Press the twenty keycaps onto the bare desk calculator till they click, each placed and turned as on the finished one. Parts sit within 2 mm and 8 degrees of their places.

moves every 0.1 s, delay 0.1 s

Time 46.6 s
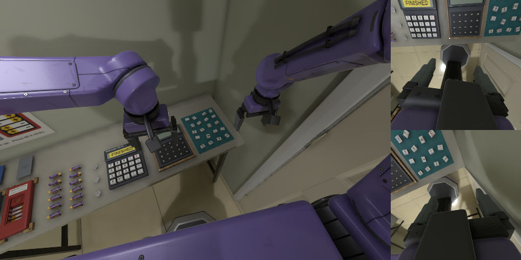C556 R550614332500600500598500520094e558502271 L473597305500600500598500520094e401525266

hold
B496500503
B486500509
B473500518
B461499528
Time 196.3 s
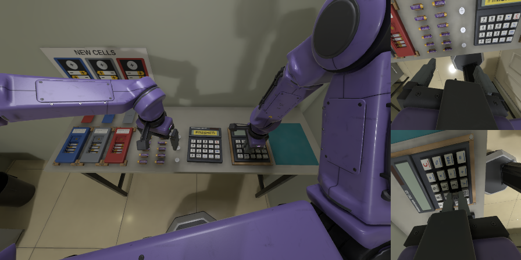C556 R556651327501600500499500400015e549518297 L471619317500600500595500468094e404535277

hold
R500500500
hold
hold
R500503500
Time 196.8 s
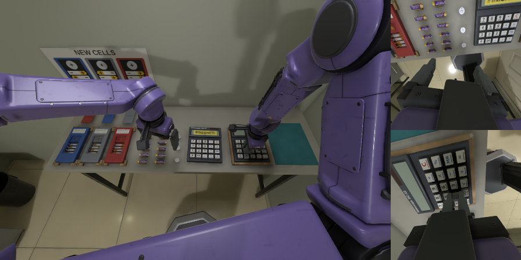C556 R556651327500600500499500400015e549518297 L471619317500600500595500468094e403535277

R500505500500501500500
R500506500
R500505500
hold
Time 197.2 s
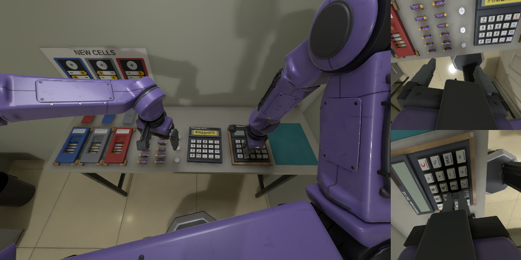C556 R556653327500600500498500400015e549519298 L471619317500600500595500468094e403535277

hold
R500501499
hold
hold
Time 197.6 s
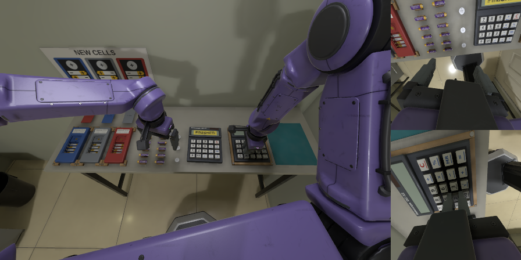C556 R556654327500600500498500400015e549520299 L471619317500600500595500468094e403535277

R500500500
hold
R500500500500500500510
R500500500500500500506
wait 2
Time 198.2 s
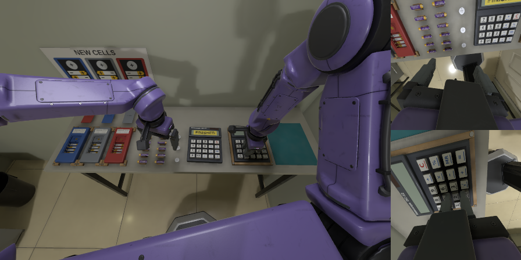C556 R556654327500600500498500400021e549520299 L471619317500600500595500468094e403535277

hold
R500498501
R500496503
R500496508501500500500
R500498512503500500500
R500501512
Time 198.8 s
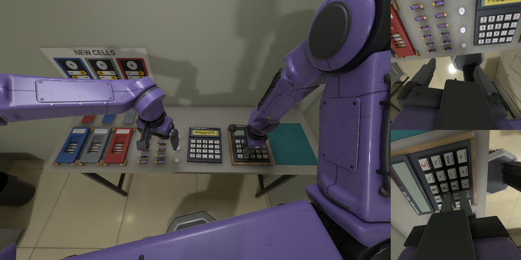C556 R556653328500600500498500400021e549519298 L471619317500600500595500468094e403535277

R501503508
R501507503
R500509501
R500509500
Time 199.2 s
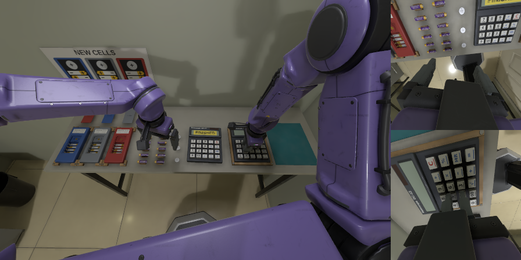C556 R556653331500600502498502400021e550520300 L471619317500600500595500468094e403535277

R500508500
hold
hold
R500501500
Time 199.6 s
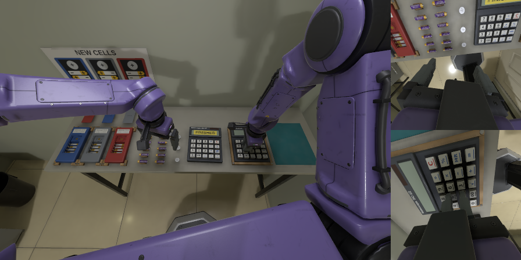C556 R556654331500600502498502400021e550521301 L471619318500600500595500468094e404536278

R501494500
R503489500
R506482499
R512472498500500500500
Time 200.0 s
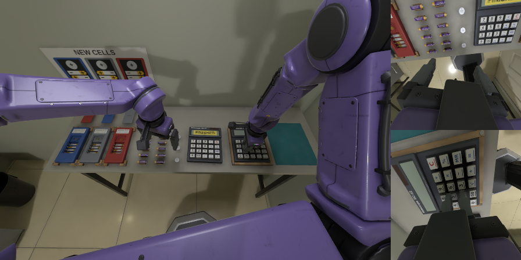C556 R556652331500600502498502400021e549519298 L471619317500600500595500468094e403535276

R519463497499500500500
R524456498
R525455498498500500500
R524457498e508480469
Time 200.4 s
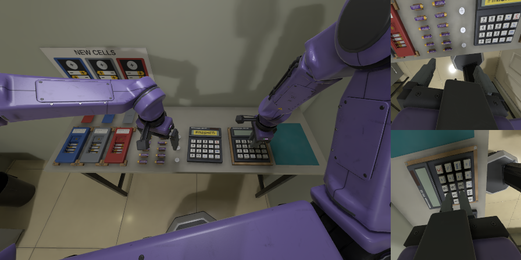C556 R562641330500600502498502400021e551512290 L471619317500600500595500468094e404535277

R521461498498500500500
R516470498
R511480499
hold
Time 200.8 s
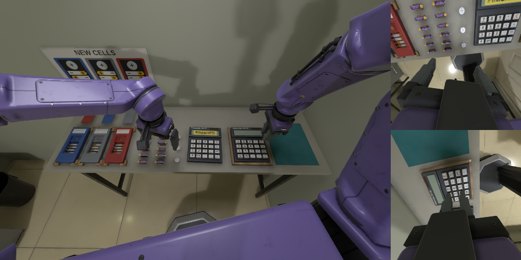C556 R570627329500600500498500400021e554506280 L471619317500600500595500468094e403536277

R502498500
hold
hold
R500501500
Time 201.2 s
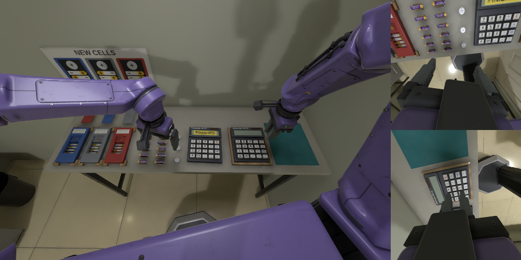C556 R571625329500600500498500400021e554505278 L471619317500600500595500468094e403536277

hold
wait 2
R501494494500500500540
R503487487500500500540
R505476476500500500540
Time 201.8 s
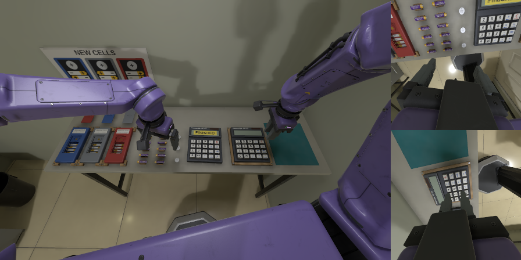C556 R571625329500600500498500400039e554505278 L471619317500600500595500468094e403536277

R507469468499500500533e467492461
R506471470e451499467
R504478479500500500500e449506480
R501488490e468506491
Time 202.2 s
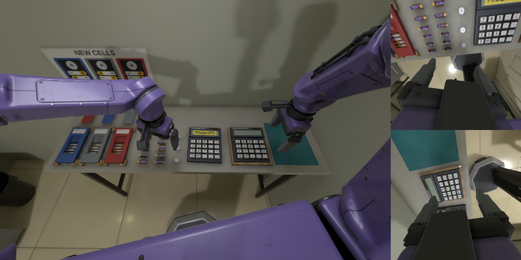C556 R573616320500600500498500400094e545502267 L471619317500600500595500468094e403536277

Re485504497
hold
hold
hold
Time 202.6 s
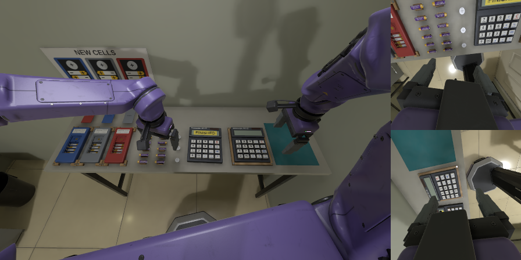C556 R574613317500600500498500400094e537504264 L471619317500600500595500468094e404536277

hold
hold
hold
hold
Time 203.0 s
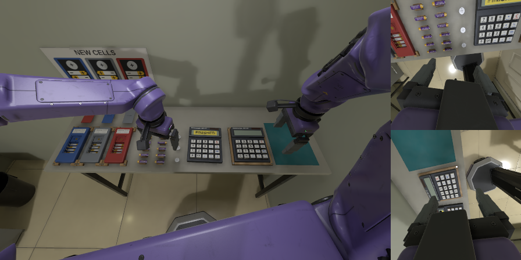C556 R574612317500600500498500400094e537504264 L471619317500600500595500468094e404535277

hold
hold
hold
hold
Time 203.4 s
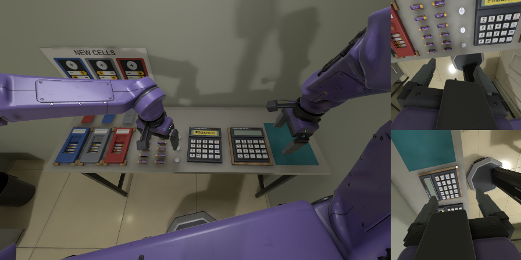C556 R574613317500600500498500400094e537504264 L471619317500600500595500468094e403535277

hold
hold
hold
hold
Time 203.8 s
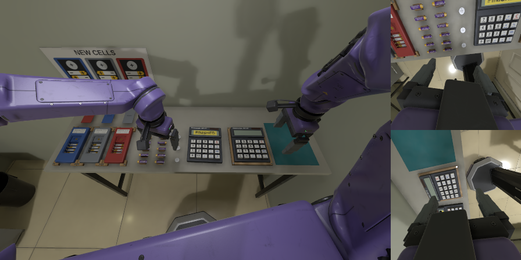C556 R574613317500600500498500400094e537504264 L471619317500600500595500468094e403535277

hold
hold
hold
hold
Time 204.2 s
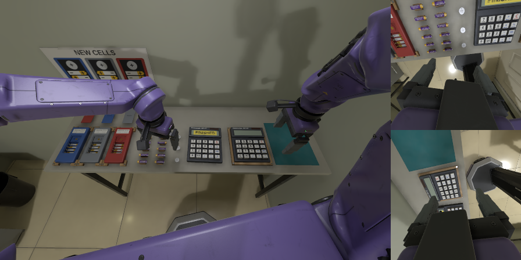C556 R574613317500600500498500400094e537504264 L471619317500600500595500468094e403535277

done
